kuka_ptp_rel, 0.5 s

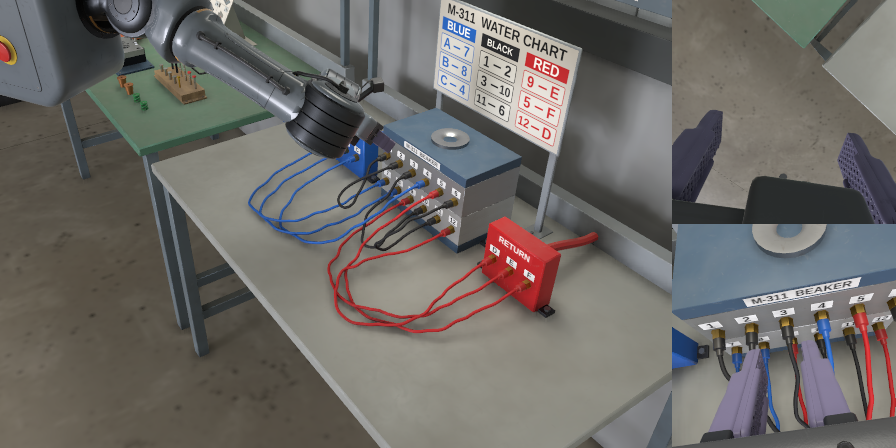R joints -19 69 -8 117 -20 -56 -78, 454 -483 1030, 61 -36 -71, -50 -86 0, 29. L joints 143 -3 132 72 78 61 -144, 534 396 1439, 0 0 -100, 0 -100 0, 94. Torso joints 589. Base. Camera -764 -975 1771, 72 36 -59, 44 -90 -1

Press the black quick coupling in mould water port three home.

R: PTP_REL {A1 -1.74, A2 1.10, A3 1.72, A4 1.58, A5 -1.40, A6 -0.47, A7 2.15}
L: PTP_REL {A1 -0.01, A2 -0.04, A3 -0.03, A4 0.06, A5 -0.01, A6 -0.05, A7 -0.03}
